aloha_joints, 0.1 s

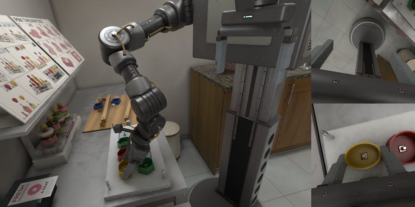R joints 78 1 -128 89 -68 -40 32, 529 -136 48, 47 -24 -85, -45 -89 0, 65. L joints 138 17 -115 144 -48 21 -146, 321 138 396, 0 0 -100, 0 -100 0, 110. Torso joints 897. Base. Camera 681 302 506, -52 -73 -44, -79 61 -8
[2.413, 0.296, -2.003, 2.507, -0.841, 0.367, -2.543, 1.00, 1.360, 0.024, -2.234, 1.550, -1.195, -0.696, 0.562, 0.59, 0.897, 0.000, 0.000, 0.000]

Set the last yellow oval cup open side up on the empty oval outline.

[2.413, 0.296, -2.003, 2.507, -0.841, 0.366, -2.543, 1.00, 1.355, 0.025, -2.236, 1.545, -1.188, -0.699, 0.557, 0.56, 0.897, 0.000, 0.000, -0.001]
